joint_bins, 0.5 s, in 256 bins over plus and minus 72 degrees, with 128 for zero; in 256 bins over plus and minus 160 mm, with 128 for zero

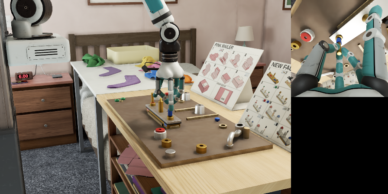R joints 21 40 112 1 27 -17, 512 -169 119, 2 1 -100, 100 -9 1, 5, tips 0 -11 145, 95 -31 143, 6 8 146, -6 8 146, -89 -29 145. Torso joints 836. Base. Camera 5 -1262 457, 34 90 -26, 93 -36 -2

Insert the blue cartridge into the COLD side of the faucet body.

128 129 128 127 126 129 29 128 128 128 128 128 128 128 128 128 128 128 128 128 128 128 128 128 128 128
